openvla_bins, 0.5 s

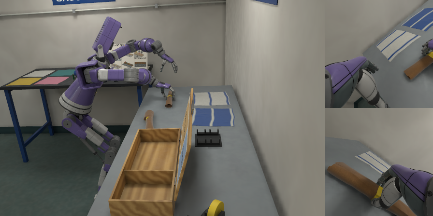R 53 -84 2223, 33 89 32, 94 -28 -21, 35, tips 16 22 125, 22 72 127, 4 72 127, -12 79 122. L 48 -296 2389, -2 92 38, -98 -9 17, 96, tips 15 12 123, 21 -106 124, 4 -107 125, -13 -107 122. Base. Camera 1628, -6 -93 -37

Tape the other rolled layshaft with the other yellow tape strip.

128 128 128 128 127 129 52 127 125 128 128 129 127 128 129 128 128 125 128 128 128 128 128 128 128 255 128 128 128 128 128 128 128 128 128 128 128 128 128 128 128
